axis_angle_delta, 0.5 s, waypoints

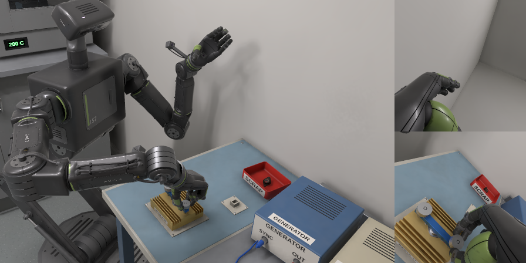R 533 -198 68, 0 0 -100, 26 96 0, 18, tips 15 31 124, 23 64 125, 6 63 125, -10 40 64, -21 39 57. L 418 144 393, 45 -83 33, -49 -53 -70, 96, tips 15 12 123, 21 -106 124, 4 -106 125, -13 -107 122, -28 -104 102. Base. Camera 861 -874 756, -35 78 -52, 90 44 5

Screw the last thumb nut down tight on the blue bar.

right position: -0.1 -0.1 0.1; rotation: -0.01 0.01 -1.00 26.4; gripper: 0.1; thumb: 0.4 3.4 -1.6; index: -0.3 -1.9 -0.7; middle: -0.1 -1.9 -0.8; ring: 0.0 0.0 -0.6; little: 0.1 0.1 -0.4
left position: 0.0 0.0 0.0; thumb: 0.0 0.0 0.0; index: 0.0 0.0 0.0; middle: 0.0 0.0 0.0; ring: 0.0 0.0 0.0
base: 0.0 0.0 0.0
